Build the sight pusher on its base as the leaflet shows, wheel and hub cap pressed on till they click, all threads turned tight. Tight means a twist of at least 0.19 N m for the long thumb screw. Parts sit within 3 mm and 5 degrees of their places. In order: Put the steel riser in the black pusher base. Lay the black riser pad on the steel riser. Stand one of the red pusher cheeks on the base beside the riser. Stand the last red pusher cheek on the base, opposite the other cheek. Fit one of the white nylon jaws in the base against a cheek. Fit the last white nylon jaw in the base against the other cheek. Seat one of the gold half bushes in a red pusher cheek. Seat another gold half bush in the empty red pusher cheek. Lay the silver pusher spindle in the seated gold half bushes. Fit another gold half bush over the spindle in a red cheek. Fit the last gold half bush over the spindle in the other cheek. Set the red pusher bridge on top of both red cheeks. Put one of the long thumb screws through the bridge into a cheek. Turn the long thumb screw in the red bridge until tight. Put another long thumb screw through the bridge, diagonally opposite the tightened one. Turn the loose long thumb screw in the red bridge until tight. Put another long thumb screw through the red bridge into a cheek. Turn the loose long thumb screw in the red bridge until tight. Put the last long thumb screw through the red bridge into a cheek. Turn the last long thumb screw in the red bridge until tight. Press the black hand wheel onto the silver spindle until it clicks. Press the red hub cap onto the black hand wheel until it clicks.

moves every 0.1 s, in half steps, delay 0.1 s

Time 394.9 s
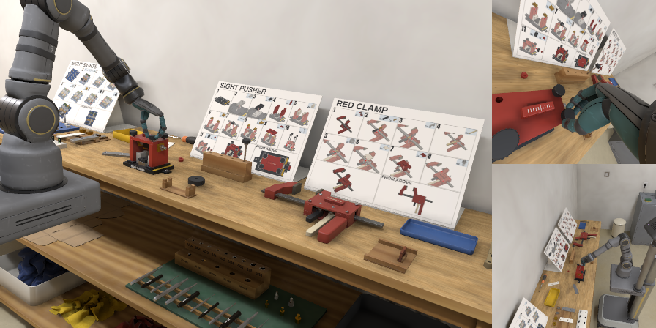C516 R432574567500600500599500489016t511525605i520554605m505554605e388486503

R504498499498628499500
R504498499498630501500t506521493
R502498499499630502500
R502498499499628502500
R502498499499624502500
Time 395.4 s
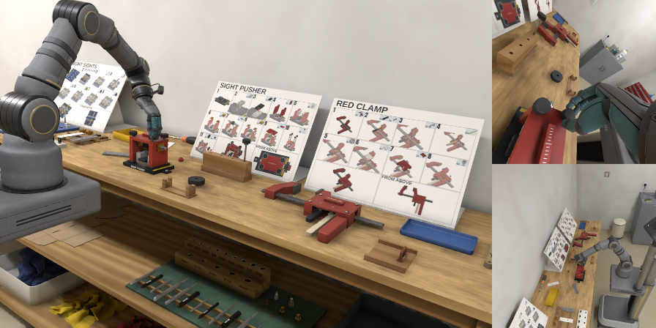C516 R432574567500600500546500411016t512525605i520554605m504554605e397496520

R502498499499592502500
R502498499499552502500
hold
hold
hold
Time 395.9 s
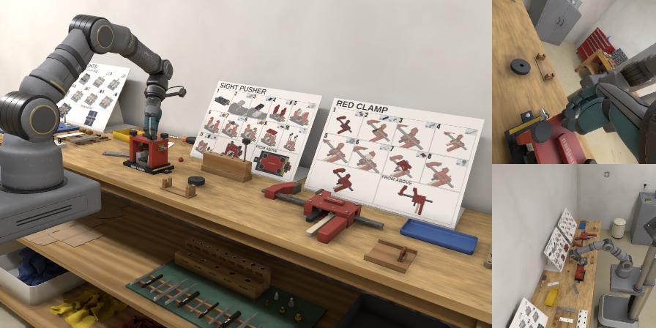C516 R432574567500600500487500401016t512525605i520554605m505554605e403502526

R503492497500498500500t503513496i498493498m501496498
R503488497500488500500t500502500i500499500m500499500
R502488499500450500500t500499500i500501500m500501500
R502490499500408500500t500499500i500502500m500501500
R498496499500378500500t500499500i500502500m500502500
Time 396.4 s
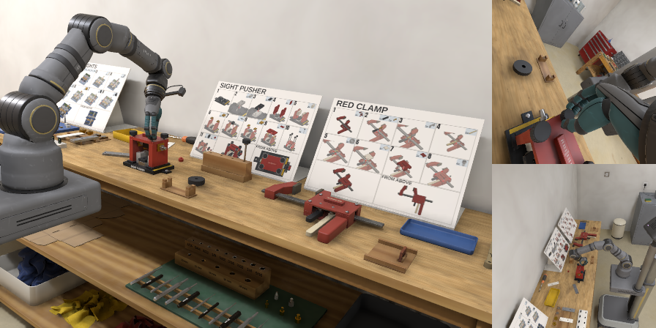C516 R432573567500600500496500400019t512523605i520555605m505555605e401501525

R498498499500368500500t500498500i500503500m500502500
R498500499500366500500t500494499i500504500m500505500
R501498498500366500500t500495499m500503500
R501498498500366500500t500497500
R501498498500366500500
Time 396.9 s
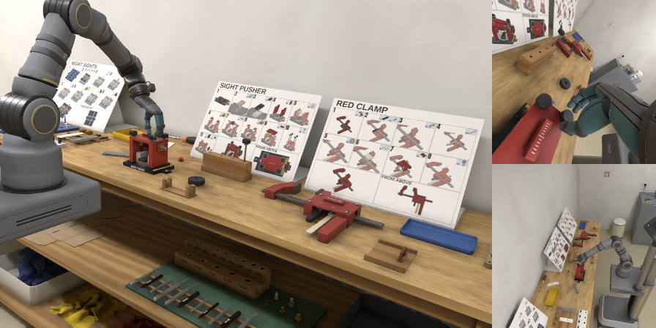C516 R432572567500600500581500441028t512519604i520559605m505560605e392490513

R500500500500366500500m501500500
R501500498500370500500t501501500
R501500498500388500500
R501500498502406501500
R502500501501420502500
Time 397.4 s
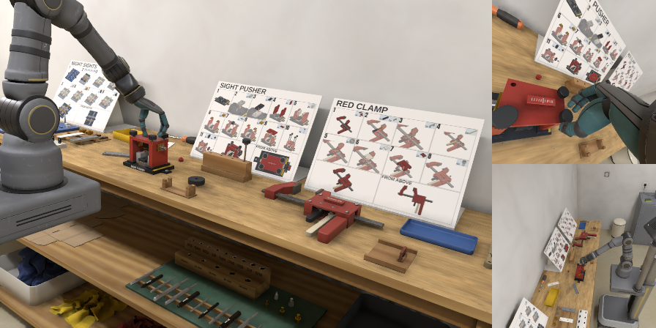C516 R432572567500600499593500537029t513518605i520560605m506560605e384483494

R502498501501428502500
R504498501500438500500
R504498501501444498500
R504500501501448498500
R504500501500448500500
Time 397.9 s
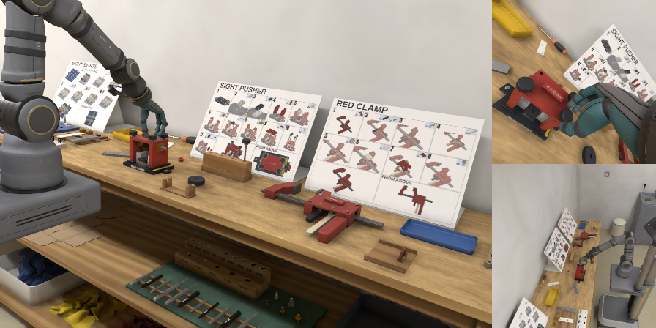C516 R432572567500600499561501579029t513518605i520560605m506560605e383483489

R502500501500442500500
R500500500499430502500
R499498502502418501500
R501498502502406501500
R503498503502390501500
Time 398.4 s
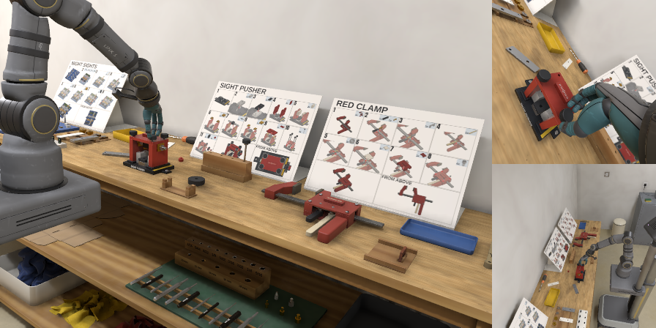C516 R432573567500600499517501598029t513518605i520560605m506560605e386483492

R504498501502376501500
R502500501500368500500
R500500500500366500500
R501502498500366500500
R501502498499366502500
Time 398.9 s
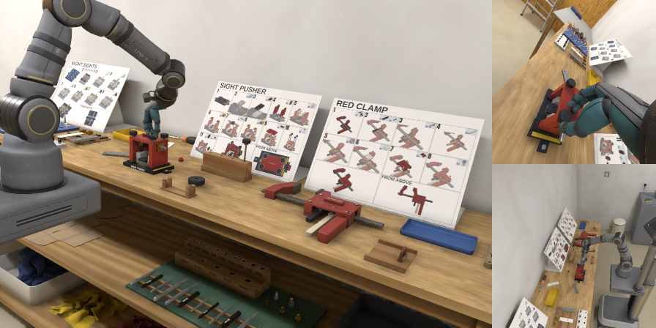C516 R432572567501600500432500573029t513518605i520560605m506560605e398489507

R502502499498366501500
R500500500498366499500
R500500500500368500500
R500502500500380500500
R502508501498406499500
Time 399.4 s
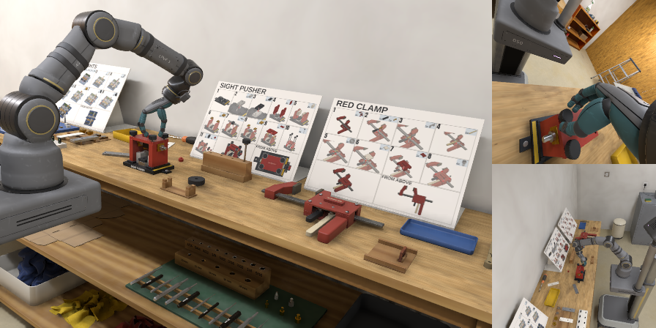C516 R432572567500600501405500469029t513518605i520560605m506560605e407502523

R502510501498440499500
R500508500498470499500
hold
hold
hold
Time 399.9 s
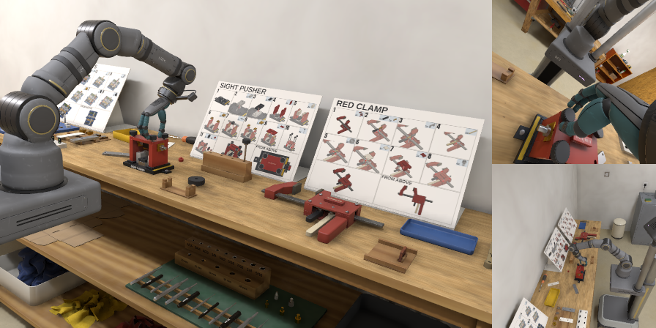C516 R432574567500600500422500437029t513518605i520560605m506560605e407505526

Rt500505500i500495500m500495500
Rt500506500
R502500501502502501500t500506500i500495500m500495500
Rt500505500i500495500
R502500499500506500500t500501500i500499500
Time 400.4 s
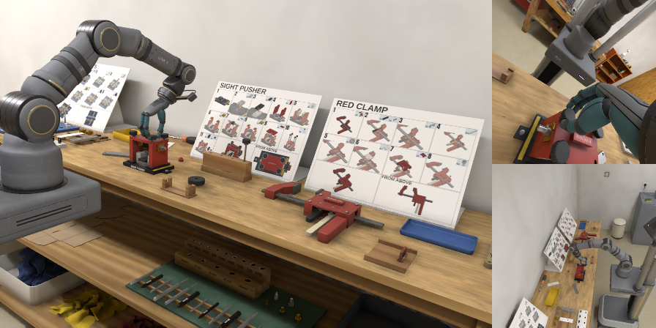C516 R432574567500600500422500438020t513523605i520556606m506556606e407504526

R501500498500514500500t500508498i499496499m499495498
R501500498500550500500t501515495i498492498m499492497
R502500501500588500500t502519493i498490497m499490496
R502500501500616500500
R502498501500626500500t502519493i498489496m500490496e485458452
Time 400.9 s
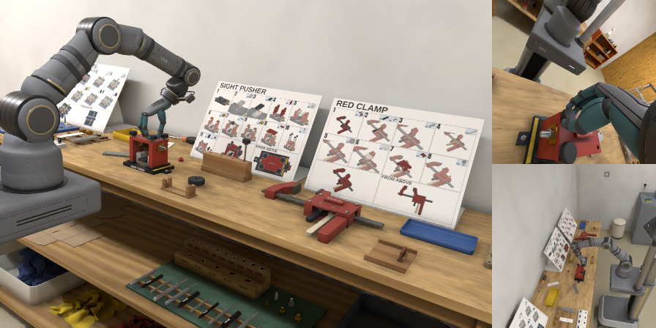C516 R432574567500600500405500468017t512525604i520554606m505555605e408503523

R500498500500628500500
R500498500502628501500
R502498501502626501500
R502498501502626501500
R502498501500626500500
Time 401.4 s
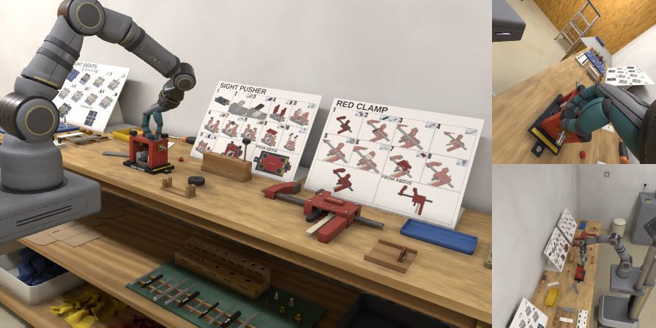C516 R432574567500600500421500561016t513525604i520554605m505554605e402492511

R502498501500626500500
R502498501500626500500
R502498501500622500500
R502498501500600500500
R502498501500576500500
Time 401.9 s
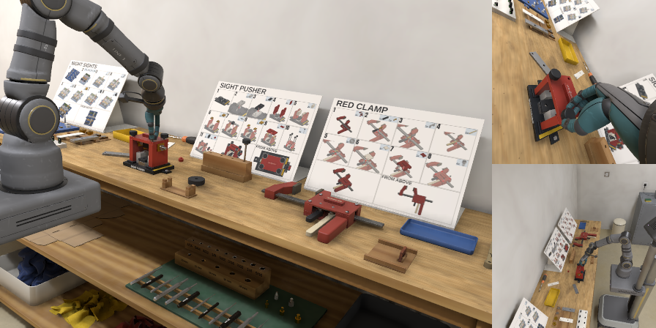C516 R432574567500600500505500600016t512525604i520553605m505554605e389484496

R504498501500558500500
R504498501500552500500
R502498501500552500500
R502498501500550500500
R502498501500550500500
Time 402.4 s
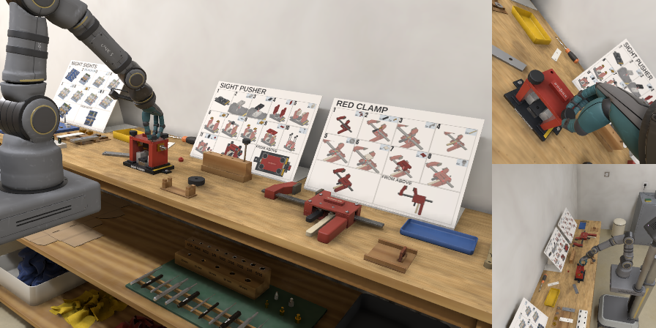C516 R432574567500600499549501587016t512525604i520554605m505554605e384483490

R502498501500548500500
R504498501500548500500
R504498501501548498500
R502498501500568500500t503516495i499492498m500493498
R504498501500594500500t503514496i499493498m500494498
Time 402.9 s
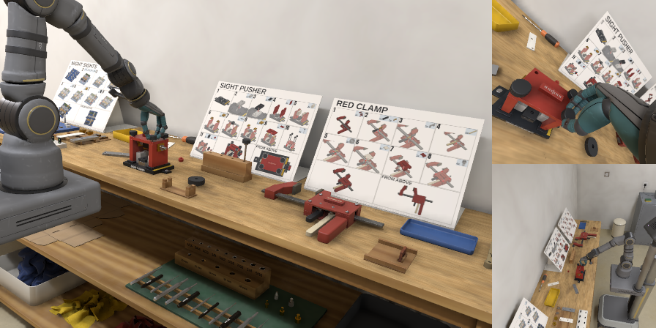C516 R432574567500600499577500564016t512524604i520553605m505554605e383483491

R504498501501618498500t502515496
R504498501501626498500t502517495i498492497m500492497
R504498501501628498500t502520494i498491497
R504498501500628500500t503521493m499492497
R502498501500628500500
